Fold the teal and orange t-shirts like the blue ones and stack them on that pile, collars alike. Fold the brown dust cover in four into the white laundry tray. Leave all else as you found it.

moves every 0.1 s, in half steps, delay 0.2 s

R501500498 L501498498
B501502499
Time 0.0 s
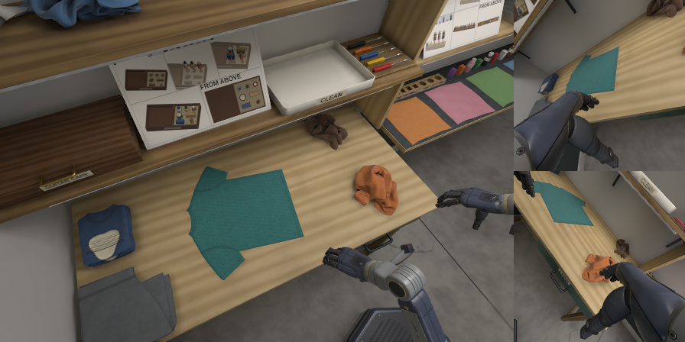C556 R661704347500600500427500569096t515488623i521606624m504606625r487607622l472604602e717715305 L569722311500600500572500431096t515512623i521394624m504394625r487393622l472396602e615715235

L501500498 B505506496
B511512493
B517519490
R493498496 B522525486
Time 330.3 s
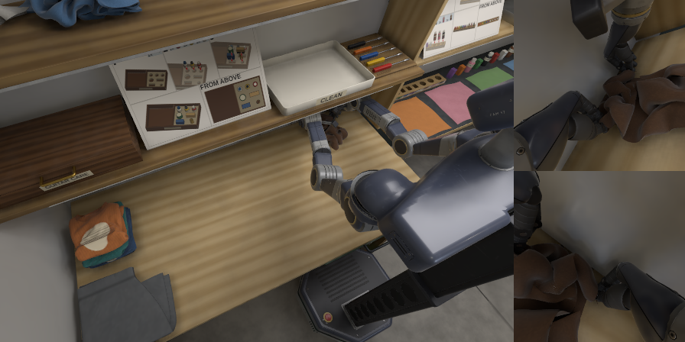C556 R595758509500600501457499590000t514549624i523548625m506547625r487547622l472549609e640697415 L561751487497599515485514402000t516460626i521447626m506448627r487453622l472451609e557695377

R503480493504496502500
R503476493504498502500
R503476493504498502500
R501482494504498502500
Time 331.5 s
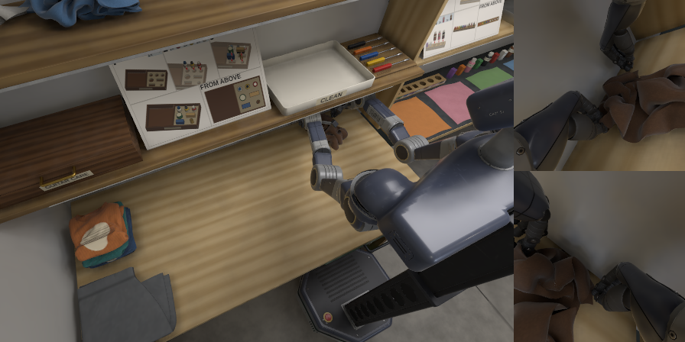C556 R596752507498600504453495588000t514548623i522552626m504549625r487550622l472553609e642701411 L560751487497599515486514402000t516460626i521447626m506448627r487453622l472451609e557695377

Rt500498500
R506494496502500501500t500496500i501500500m499504501r500502500l500502500 L500498496
R517484497503498503500t500487501i501511502m499510502r500508500l499509501 L498496495501502498500
R529474493505496504500t500477501i502521502m498517502r500518500l499513501 L497494492502504496500
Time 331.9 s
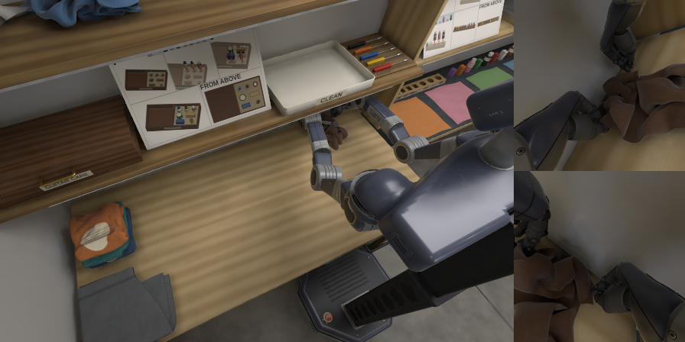C556 R595752507498600504453495588000t513547622i522552626m503549625r487550622l472553609e642701411 L560751487497599515485514402000t516460626i521447626m506448627r487453622l472451609e557695377

R539466491509494504500t500478501i501519500m499518501l500514500 L497494492502506496500
R544464485511492505500i499512499m501514500r501509500 L496494489502508496500
R543462478510492507500i498504498m501507499r500506500l501508499 L494492489502508496500
R535468465508492506500t501498501i498500499m502502499r500504500 L494492489502508496500
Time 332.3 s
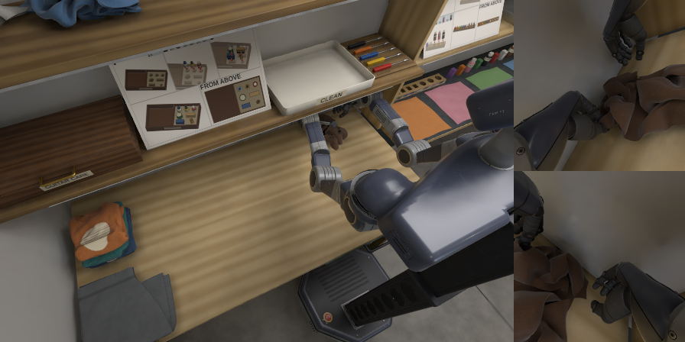C556 R601747506495600508451491586026t513527623i524569628m501565627r487566622l471566610e646704408 L560751486499599515483515403000t516460626i521447626m506448627r487453622l472451609e556696376

R523478453505492504500t501500501 L493492490502510496500
R516484446502494501500 L493492490502510495500
R509486436500496500500 L494492489502510495500
R504488427500494500500t501501500i499499499m500499499 L494492489503510497500
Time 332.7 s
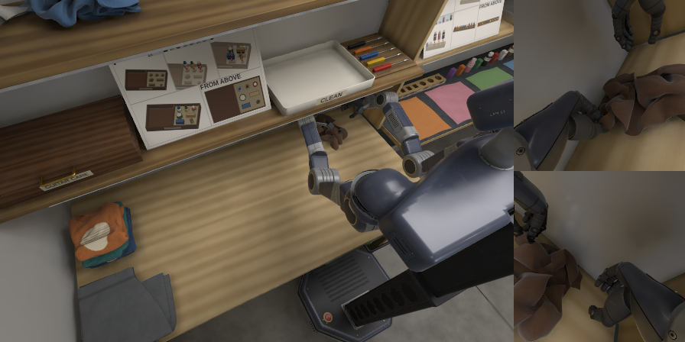C556 R609740500490598514446483582037t514521624i522572626m503572626r487572622l472573609e651710399 L559749484503599516477517404000t516460626i521447626m506448627r487453622l472451609e555697374

R501490426500494500500 L496492489503508499500
R496492432498496499500 L496492489503508499500
R490496440498496499500 L495492491505510498500
R482500448498496499500 L495494491503510497500
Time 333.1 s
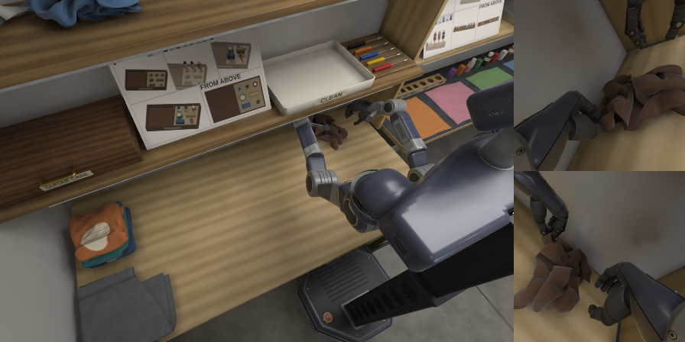C556 R610738485490598515443482580035t515522624i521571625m504571625r487572622l472574609e655715387 L558748483506598518471519406000t516460626i521447626m506448627r487453622l472451609e553698373

R473504448 L496494489503510499500
R466508449498500499500 L494492489504510500500
R461514450496500498500 L492492488503510497500
R457516454 L492492488503508497500
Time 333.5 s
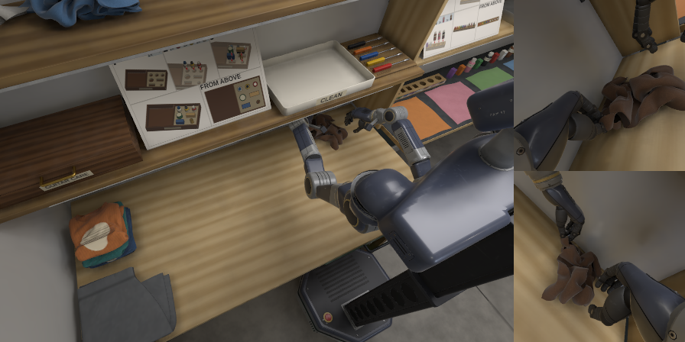C556 R608738474490599514441483579034t515522624i521571625m504571625r487572622l472574609e657717379 L557747481509598520465522409000t516460626i521447626m506448627r487453622l472451609e552698372

R455516460498500499500 L492494488503508499500
R458516466 L494496489503506499500
R468514474498500499500 L495496491503504499500
R481508485 L499496493
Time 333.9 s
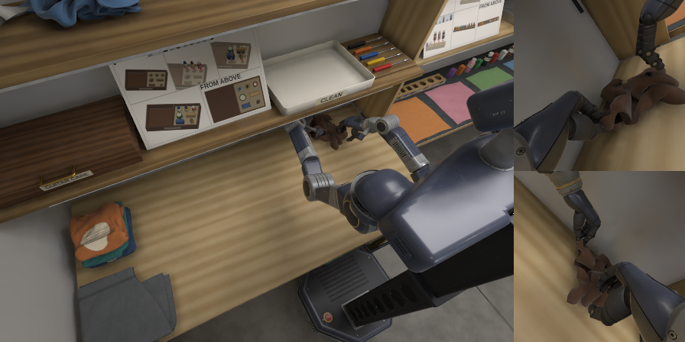C556 R599741464491599512441485579034t515522624i521571625m504571625r487572622l472574609e658717374 L556745479511597522459525412000t516460626i521447626m506448627r487453622l472451609e551699370

R492502494 L500496496500502500500
R499500497
hold
hold
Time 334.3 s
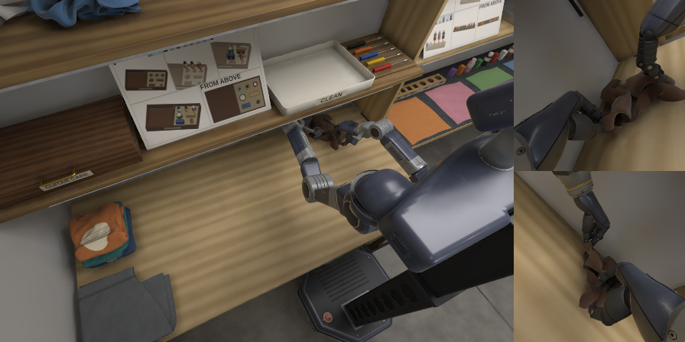C556 R593744459491599511441486580034t515522624i521571625m504571625r487572622l472574609e658717373 L555745478512597523456526414000t516460626i521447626m506448627r487453622l472451609e550700370

hold
hold
R499502502
R496508505498502499500
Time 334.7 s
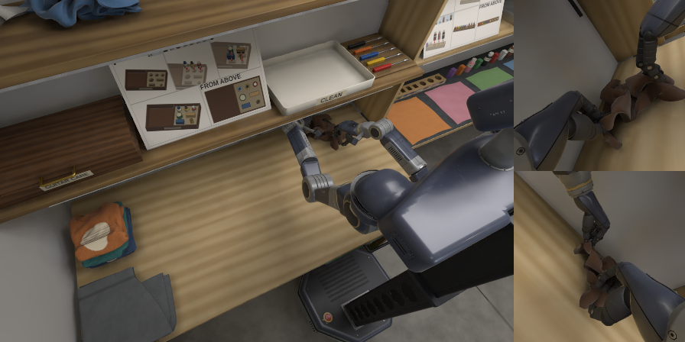C556 R593744459491599511441486580034t515522624i521571625m504571625r487572622l472574609e658717373 L555745478512597523456526414000t516460626i521447626m506448627r487453622l472451609e550700370

R493512506495504498500
R490516507493504497500
R491520509493504497500
R493524506495504498500
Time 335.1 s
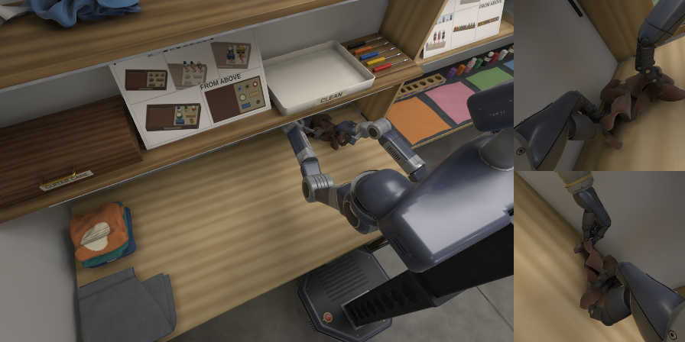C556 R592745460492599510442487580034t515522624i521571625m504571625r487572622l472574609e657717375 L555745478512597523456526414000t516460626i521447626m506448627r487453622l472451609e550700370

R496526505496504498500
R498528504497504497500
R499526502
R500522500498502499500
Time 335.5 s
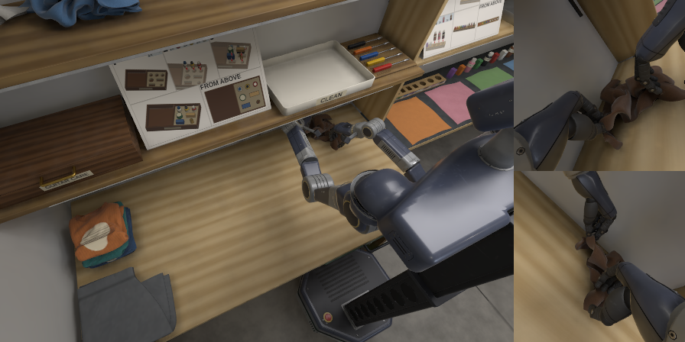C556 R590751462494600504444493583034t515522624i521571625m504571625r487572622l472574609e655717378 L555745478512597523456526414000t516460626i521447626m506448627r487453622l472451609e550700370

R501518498
R501512498
R501506498
hold
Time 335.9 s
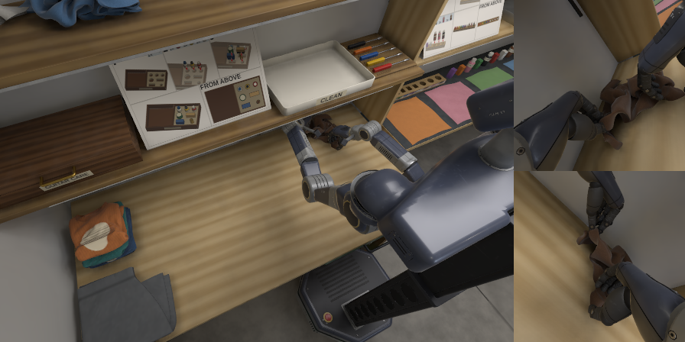C556 R590756463496600503446495584034t515522624i521571625m504571625r487572622l472574609e655717379 L555745478512597523456526414000t516460626i521447626m506448627r487453622l472451609e550700370

hold
R501500498
Ri500501501
Rm500501501
hold
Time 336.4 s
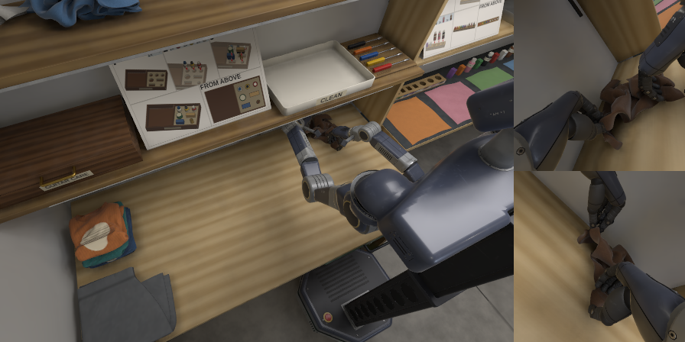C556 R590757463496600503446495584034t515522624i521571625m504571625r487572622l472574609e655717378 L555745478512597523456526414000t516460626i521447626m506448627r487453622l472451609e550700370

hold
Rr500500499
R501500498
R501502498
Rr500500501
R501502498m501500499
Ri500499499
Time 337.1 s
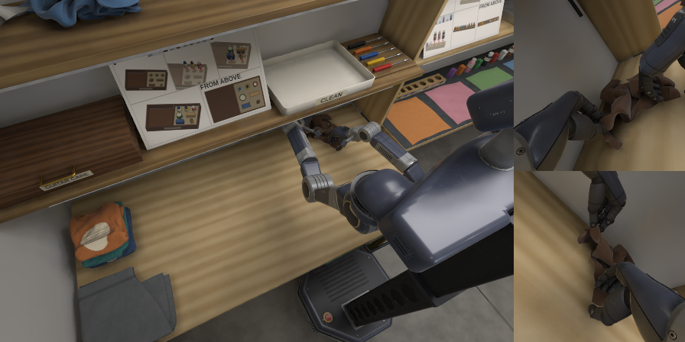C556 R590757463496600503446495584035t515522624i521572626m504571626r487572621l472574609e655717378 L555745478512597523456526414000t516460626i521447626m506448627r487453622l472451609e550700370

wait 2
Rm500500501
Rt500502500i500499500m500499501r500497500l500497500
Rt500504500i500497500m499496500r500494500l500495500
R500500500t500504500m499495500l500495500
Rt500504500i500497500m500496500r500494500l500495500
Rt500504500i500497500m500496500r500494500l500495500
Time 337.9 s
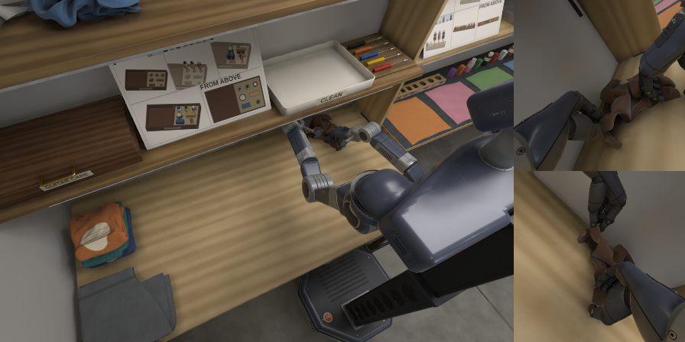C556 R590757463496600503446495584031t515524624i521570625m504570625r487570622l472571609e655717378 L555745478512597523456526414000t516460626i521447626m506448627r487453622l472451609e550700370

Rt500504500i500497500m500496500r500494500l500495500
Rt500504500i500497500m500496500r500494500l500495500
Rt500504500i500497500m500496500r500494500l500495500
Rt500504500i500497500m500496500r500494499l500495500
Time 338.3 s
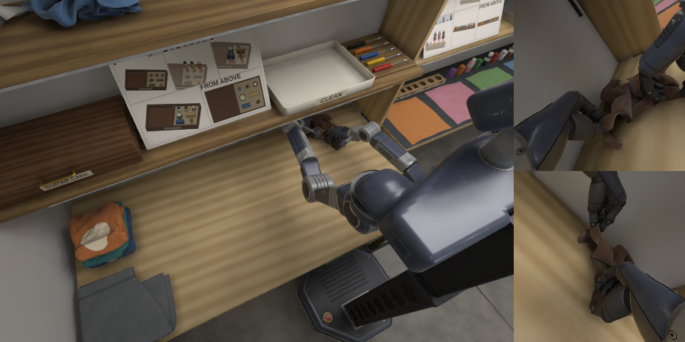C556 R590757463496600503446495584023t515528624i521566625m504565625r487564622l472565609e655717379 L555745478512597523456526414000t516460626i521447626m506448627r487453622l472451609e550700370

Rt500504500i500497500m500496500r500493499l501494500
R501502498t500504500i500497500m500496500r500494500l501494500
Rt500504500i500497501m500496501r500495500l500494500
Rt500505500i500496501m500496501r501494500l500495500
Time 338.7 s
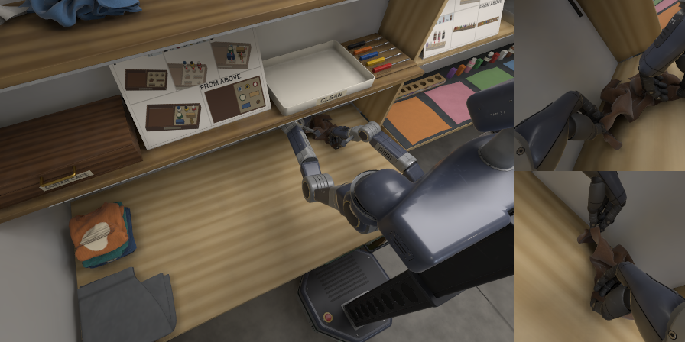C556 R590757463496600503446495584012t515533624i521562625m504559625r487556622l472558609e655717379 L555745478512597523456526414000t516460626i521447626m506448627r487453622l472451609e550700370

Rt500505500i500495500m500496500r501494500l500495500
R502504496498500499500t500505500i500493500m500495500
Rt500506500i500493500m500495500
Rt500507500i500492499m500495500r500499499
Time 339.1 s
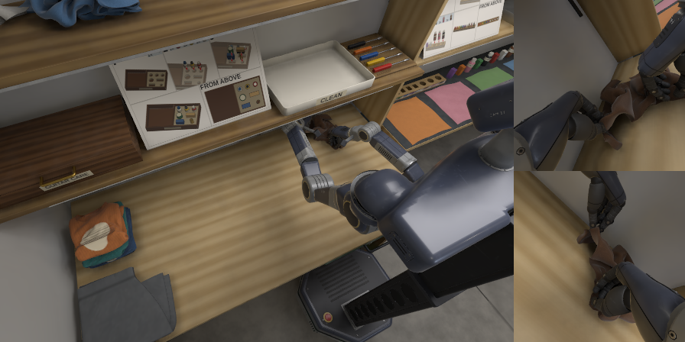C556 R590757463496600504446495584004t515538625i521558626m504554625r488549622l472551610e655716379 L555745478512597523456526414000t516460626i521447626m506448627r487453622l472451609e550700370

Rt500508499i500491497m500495499
Rt500508498i500494498m500498499
R502504496t502521491i499489496m501494497
Rt505534483i498482492m501491495
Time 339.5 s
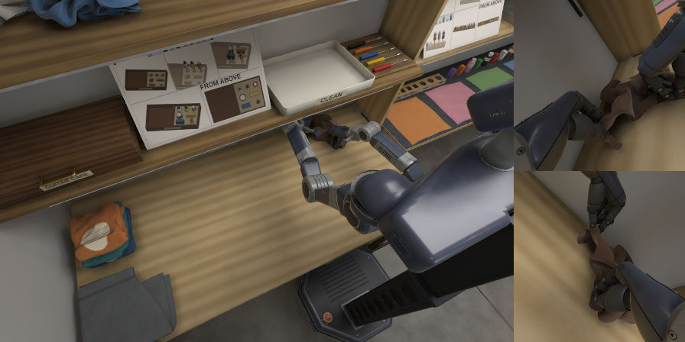C556 R590757463496600503446495584000t515540626i521550626m504550626r488547622l472549609e655716379 L555745478512597523456526414000t516460626i521447626m506448627r487453622l472451609e550700370

Rt506538478i497478489m501489494
hold
R501504498t507534480
hold
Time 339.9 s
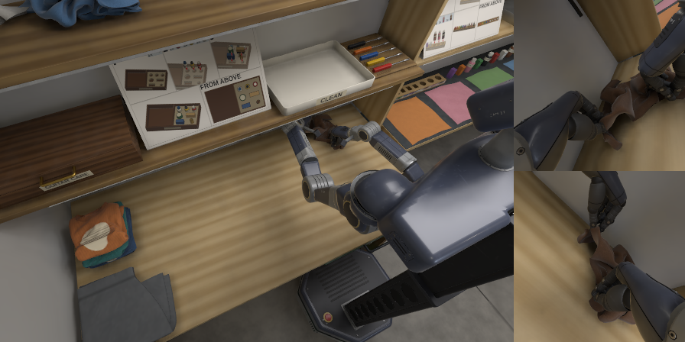C556 R590757463496600503446496584000t513546624i521550626m503548625r488547621l472549609e655716379 L555745478512597523456526414000t516460626i521447626m506448627r487453622l472451609e550700370

hold
R500502500
hold
hold
R500502500
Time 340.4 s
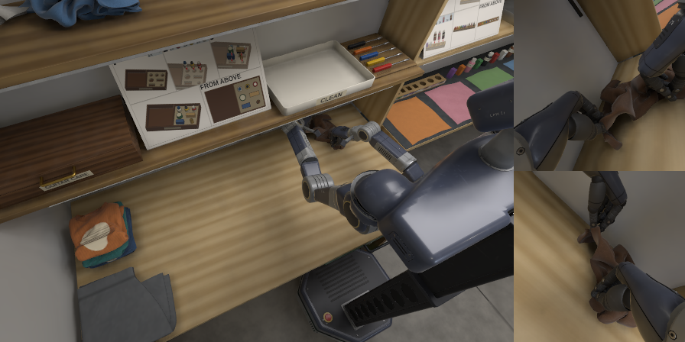C556 R590757463496600503446496584000t513549623i522548625m503547624r488547621l472549609e655716379 L555745478512597523456526414000t516460626i521447626m506448627r487453622l472451609e550700370

hold
hold
R500504500
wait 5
R502498495502500501500
R503492493502498501500
R504484491504496502500
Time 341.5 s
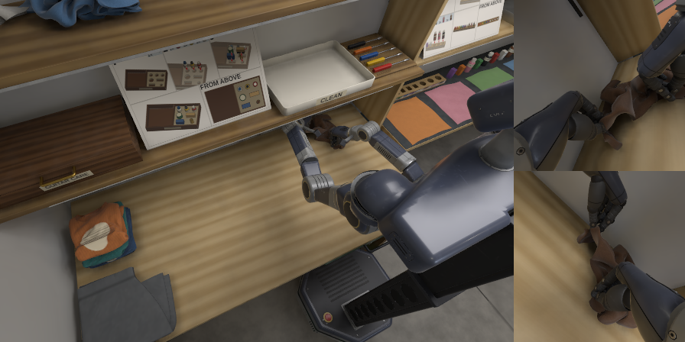C556 R590758463496600503446496584000t513549622i522548625m503547624r488547621l472549609e654716379 L555745478512597523456526414000t516460626i521447626m506448627r487453622l472451609e550700370

R505476489505496502500
R504472486507496503500
R505470485507496503500
R506470487506496505500
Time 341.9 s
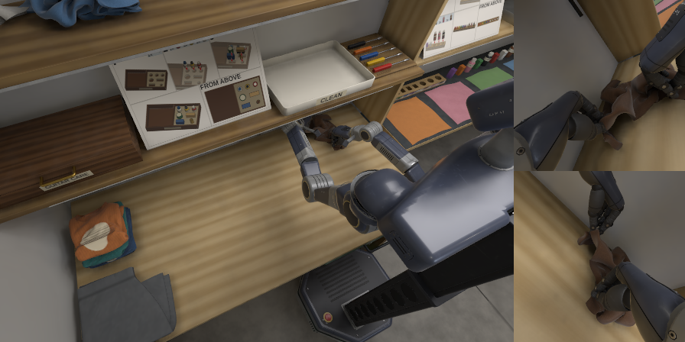C556 R590755462495600505444493582000t513549622i522548625m503548625r488547621l472549609e656717377 L555745478512597523456526414000t516460626i521447626m506448627r487453622l472451609e550700370

R506474487505496504500
R504480491504496502500
R503488493t502494502i499502500m501503501r500504500l500504500
R502492495502498501500
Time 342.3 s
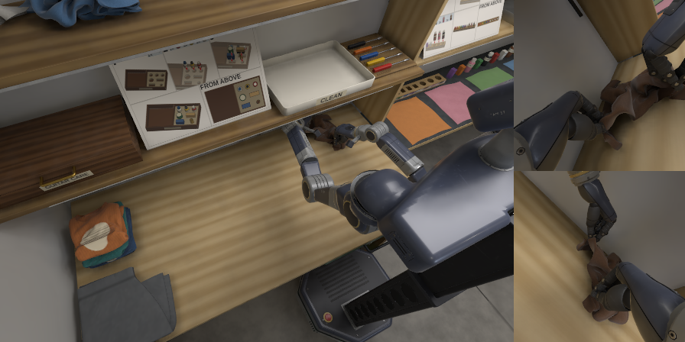C556 R591748459492599510442487580000t513549622i522548625m503548625r488547621l472549609e658717373 L555745478512597523456526414000t516460626i521447626m506448627r487453622l472451609e550700370

Rt501497501i499499500
Rt501507497i500493498m500499499
Rt501502499i500495499m499500500
Rt500497500i500498499m499501500
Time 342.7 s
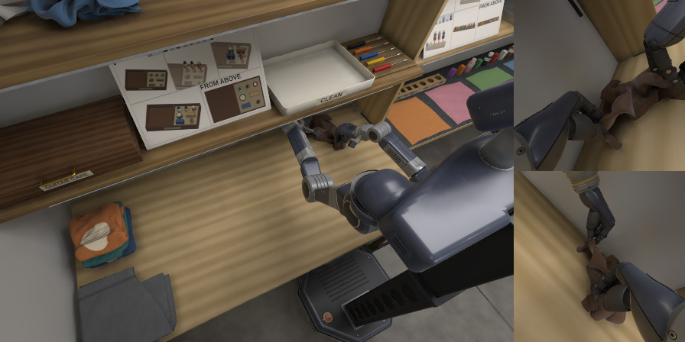C556 R592747459491599511440486579000t514546623i522553626m504550625r488551621l472553609e659717372 L555745478512597523456526414000t516460626i521447626m506448627r487453622l472451609e550700370

hold
Rt500496500i499500500m500502501
Rt500499500i500501501
Rt501501499i500501500
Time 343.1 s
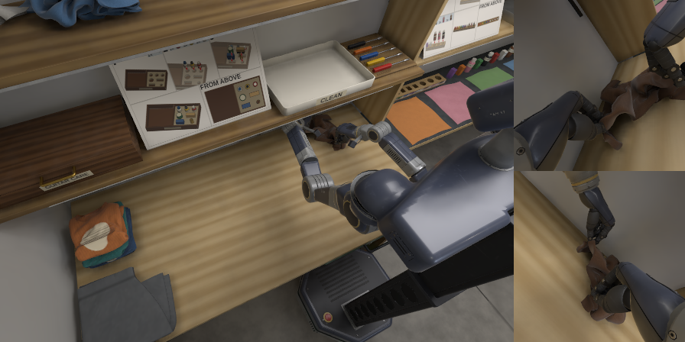C556 R592747459491599511440486579000t514545623i523551626m503549625r488551621l472553609e659717373 L555745478512597523456526414000t516460626i521447626m506448627r487453622l472451609e550700370

Rt501503499i500499500m500499500
Rm500499499 B499501500
B493504500
B482508500
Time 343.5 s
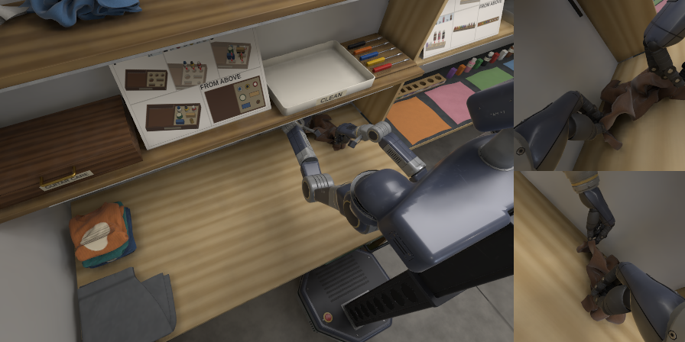C556 R592747459491599511440486579000t513544623i522551626m503551626r488551621l472553609e659717373 L555745478512597523456526414000t516460626i521447626m506448627r487453622l472451609e550700370

B472513500
R500494489m501499500 B463517500
B455521500
Rm501498499 B449524500
